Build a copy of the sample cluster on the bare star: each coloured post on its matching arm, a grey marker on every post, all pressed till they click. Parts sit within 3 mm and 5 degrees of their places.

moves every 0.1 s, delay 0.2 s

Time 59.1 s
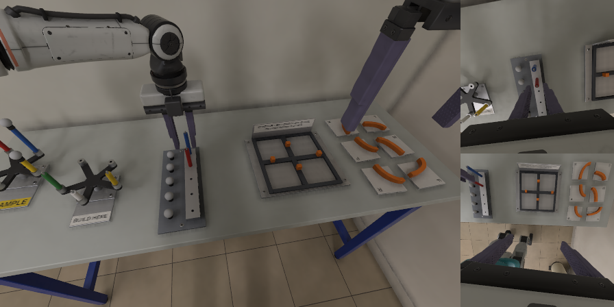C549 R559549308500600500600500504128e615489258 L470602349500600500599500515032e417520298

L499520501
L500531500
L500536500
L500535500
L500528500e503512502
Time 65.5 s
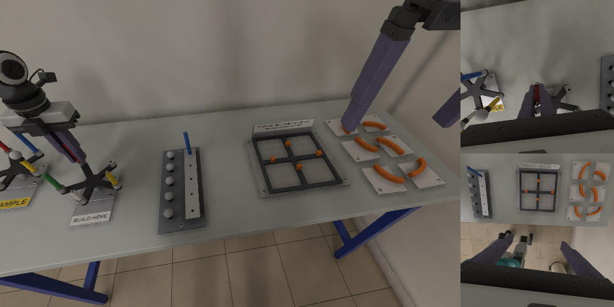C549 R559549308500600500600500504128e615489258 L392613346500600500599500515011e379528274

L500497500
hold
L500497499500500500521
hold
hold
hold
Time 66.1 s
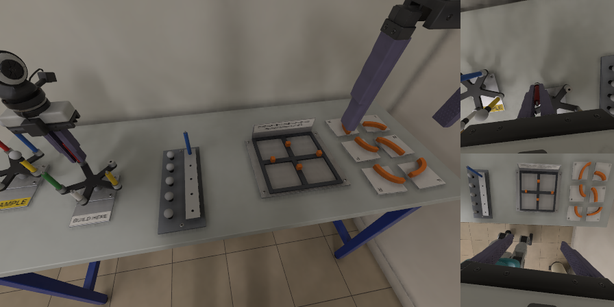C549 R559549308500600500600500504128e615489258 L392613347500600501599500515026e379528274

L500500500
L500495500
L500487500
L500476500e501488500
L500466500
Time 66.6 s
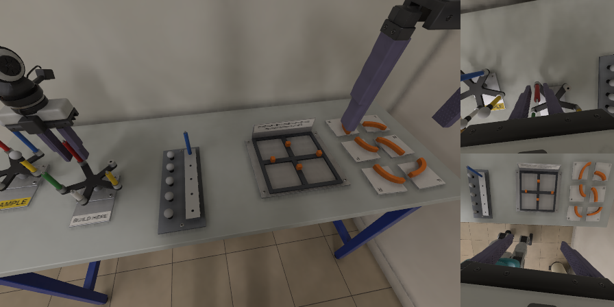C549 R559549308500600500600500504128e615489258 L392610346500600500599500515032e379527274

L500457500
L500452500
L503452500
L509457501e508482504
L525475506e513485510
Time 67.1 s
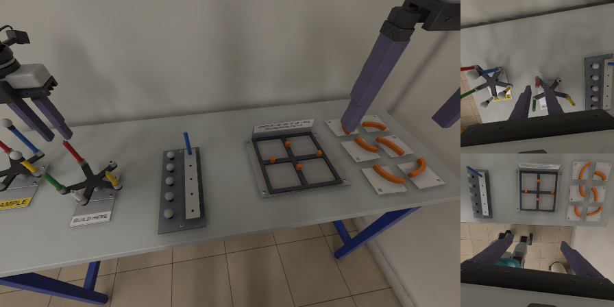C549 R559549308500600500600500504128e615489258 L393586347500600501599500515032e379519272

L542493509e517491517
L549505510e518497519
L549508510e520499521
L549510510e522500521
L549510510e523501520
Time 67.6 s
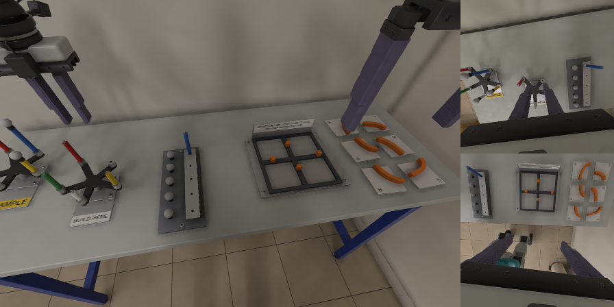C549 R559549308500600500600500504128e615489258 L414581351499600500599500515032e389514280

L548511510e525501520
L548512510e527503520
L548513510e529505520
L547514510e531506519
L547515510e533508518
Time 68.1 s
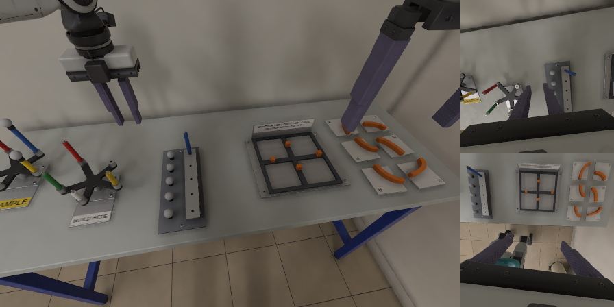C549 R559549308500600500600500504128e615489258 L441588356499600500599501515032e404516291

L546515510e535509517
L540514508e532509514
L532513506e526509510
L521512505e517508506
L512509503e510505504
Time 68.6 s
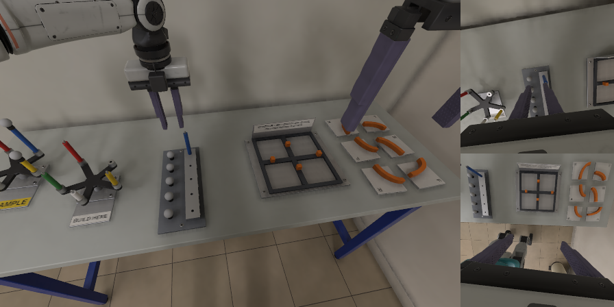C549 R559549308500600500600500504128e614489258 L464596360499600500599501515032e422520299

L505505501
L501501500
hold
hold
hold
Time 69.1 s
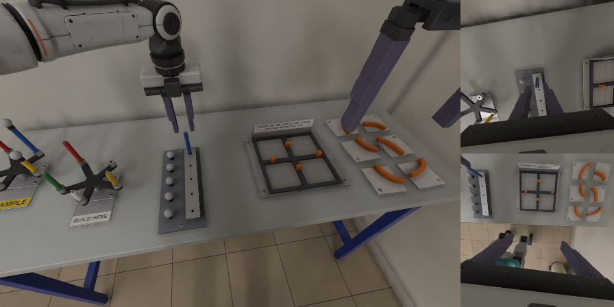C549 R559549308500600500600500504128e615489258 L468598361500600500599500515032e425522300

hold
L500507501
L500515501
L500524500
L500531500
L500535500
L500535500e503516502
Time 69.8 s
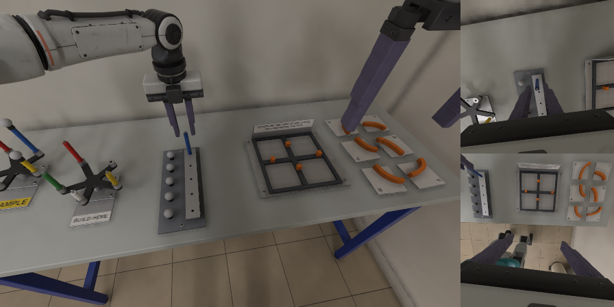C549 R559549308500600500600500504128e615489258 L468606361500600500599500515032e425527301

L500529500e505513503
L500522500
L500514500
L500508500
hold
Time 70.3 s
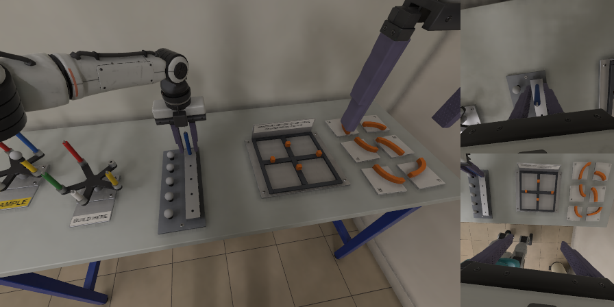C549 R559549308500600500600500504128e615489258 L468622361500600500599500515032e426535302

L500501500
L500500500500500500468
hold
hold
hold
hold
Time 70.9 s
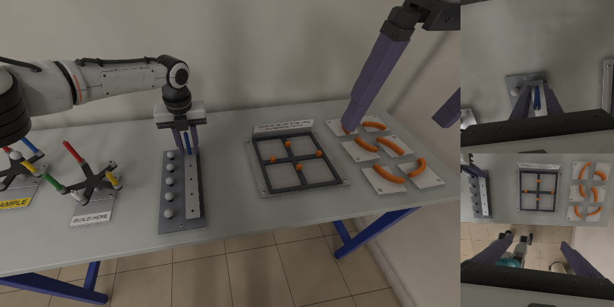C549 R559549308500600500600500504128e615489258 L468623361500600500599500515022e427535302

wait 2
L500496500
L499490500
L494483498
L488478496
L474479492
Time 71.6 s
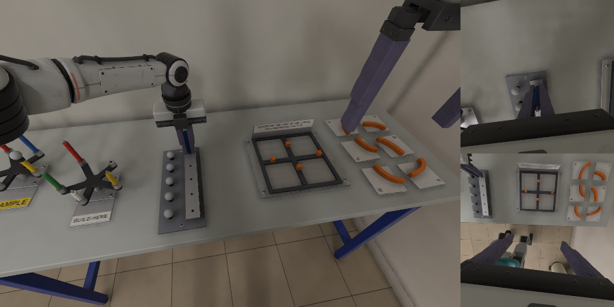C549 R559549308500600500600500504128e615489258 L467620361500600500599500515011e425533301

L461484488e464484488
L455488486e461485484
L455490485
L455493485
L454494486
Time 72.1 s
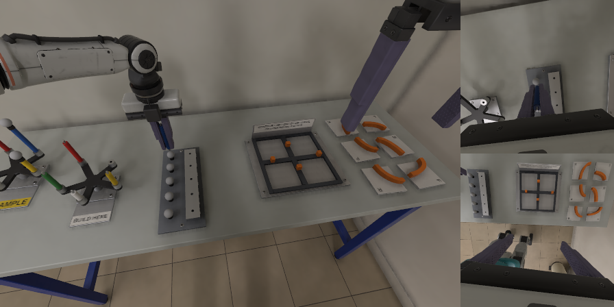C549 R559549308500600500600500504128e615489258 L449611356500600501599500515011e405525294

L454495486e470495479
L455495486
L460496487
L467498490
L477499493
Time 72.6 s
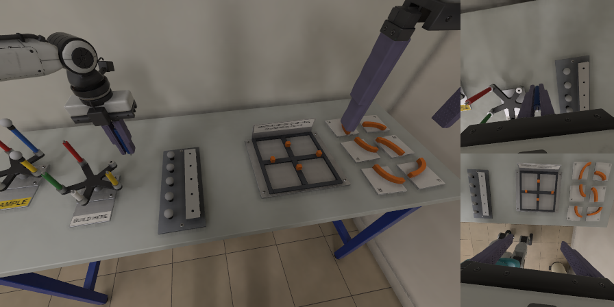C549 R559549308500600500600500504128e615489258 L424608348500600501599500515011e387523282

L486500496
L494501498
hold
hold
hold
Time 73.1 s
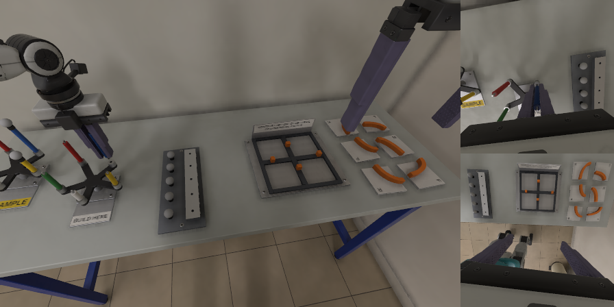C549 R559549308500600500600500504128e615489258 L414608345500600500599500515011e384524278

L500505500
L500509500
L500509500
L500507501
L500504500
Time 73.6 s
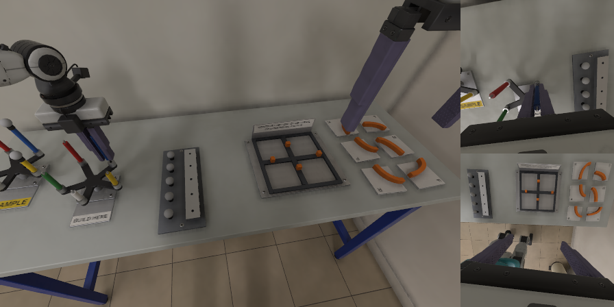C549 R559549308500600500600500504128e615489258 L414611345500600500599500515011e384525279

hold
L500500500
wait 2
L500504500
L500507500e502499502
L500510500
